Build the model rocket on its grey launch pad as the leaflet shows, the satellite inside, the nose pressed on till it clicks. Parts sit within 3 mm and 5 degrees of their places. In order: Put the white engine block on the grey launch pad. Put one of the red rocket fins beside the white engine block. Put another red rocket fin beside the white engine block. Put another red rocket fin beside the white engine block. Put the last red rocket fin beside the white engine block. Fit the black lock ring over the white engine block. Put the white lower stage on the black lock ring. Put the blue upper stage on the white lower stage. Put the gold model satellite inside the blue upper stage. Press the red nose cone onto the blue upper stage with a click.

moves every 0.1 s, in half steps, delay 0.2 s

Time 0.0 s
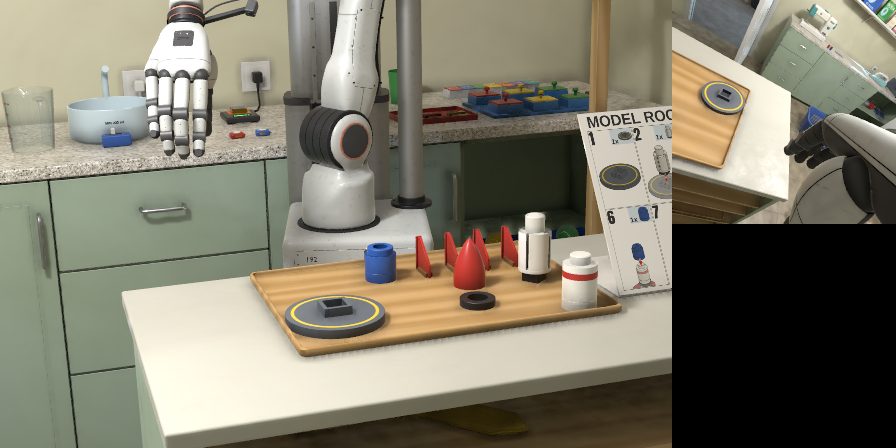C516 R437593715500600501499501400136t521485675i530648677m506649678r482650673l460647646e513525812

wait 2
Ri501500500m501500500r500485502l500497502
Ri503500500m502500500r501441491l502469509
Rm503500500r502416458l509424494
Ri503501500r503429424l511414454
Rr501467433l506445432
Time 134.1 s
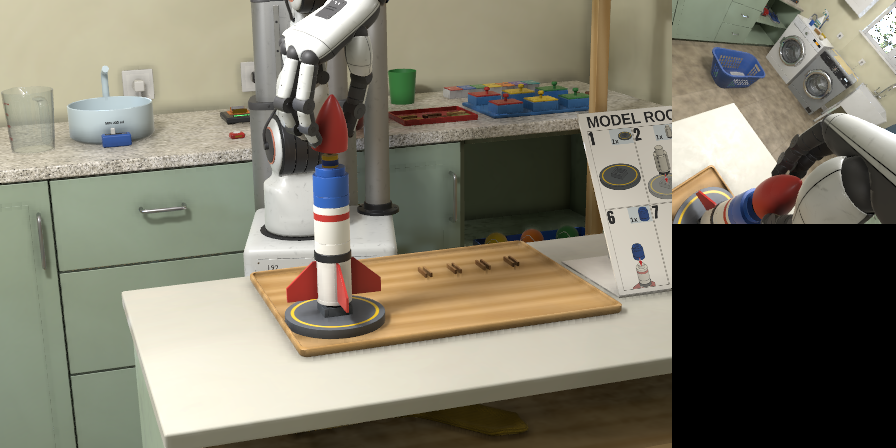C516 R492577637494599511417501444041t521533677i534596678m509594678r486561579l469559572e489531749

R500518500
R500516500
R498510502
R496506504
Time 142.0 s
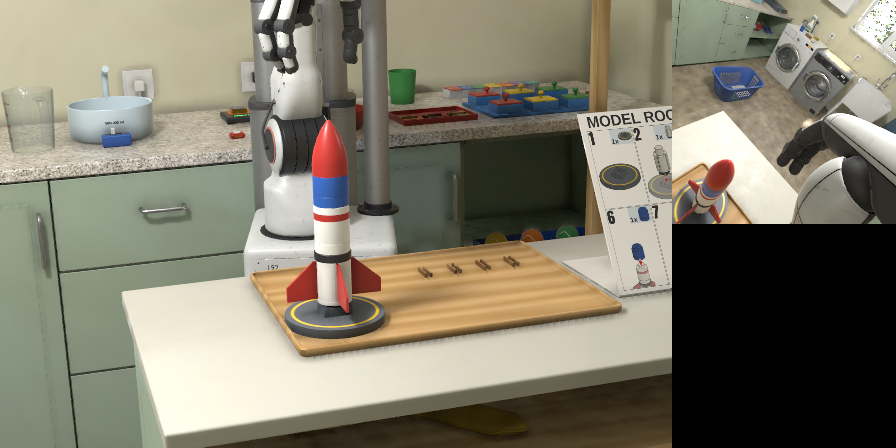C516 R489553661503600497417501444090t521511677i534622678m509622678r486557594l470555584e479523778

hold
hold
hold
hold
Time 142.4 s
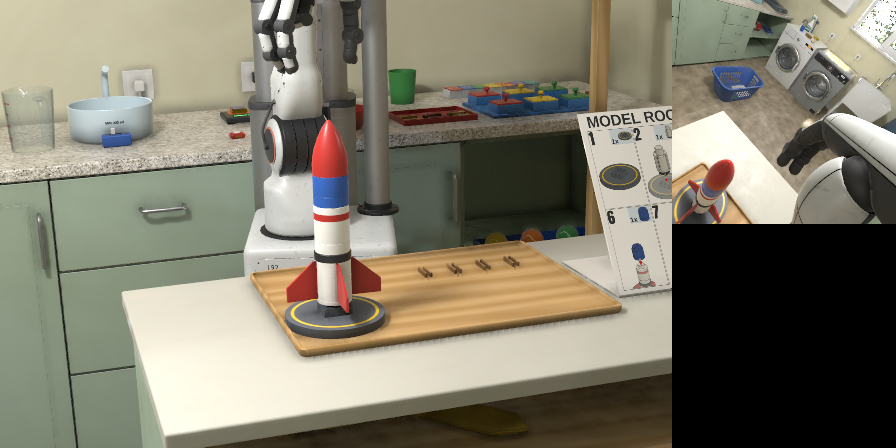C516 R489553661503600497417501444090t521511677i534622678m509622678r486557594l470555584e479523778

done
